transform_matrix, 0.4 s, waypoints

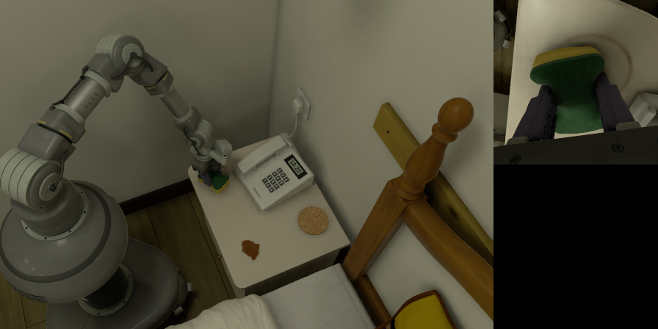R 416 -246 23, -5 -17 -98, 97 -26 0, 44. Camera -270 -628 1377, 49 18 -85, 37 -93 1
matrix: 0.255 0.966 -0.049 0.416 0.950 -0.260 -0.175 -0.246 -0.181 -0.002 -0.983 0.023; gripper: 0.044

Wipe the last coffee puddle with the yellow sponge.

matrix: 0.257 0.965 -0.044 0.383 0.951 -0.261 -0.165 -0.310 -0.171 0.001 -0.985 0.030; gripper: 0.042
